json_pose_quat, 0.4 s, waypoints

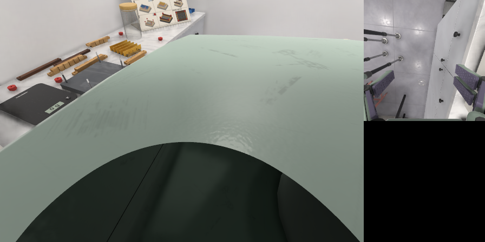R 550 46 114, 0 0 -100, 100 5 0, 120. Base. Head -69 46. Camera 185 -75 408, 25 -65 -72, -93 -36 0
{"arm": {"position": [0.550, 0.046, 0.114], "rotation": [0.001, -0.687, -0.726, 0.001], "gripper": 0.120}, "base": [0.000, 0.000, 0.000], "head": [-1.200, 0.799]}

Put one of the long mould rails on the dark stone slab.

{"arm": {"position": [0.550, 0.045, 0.114]}, "base": [0.020, -0.055, -0.009]}
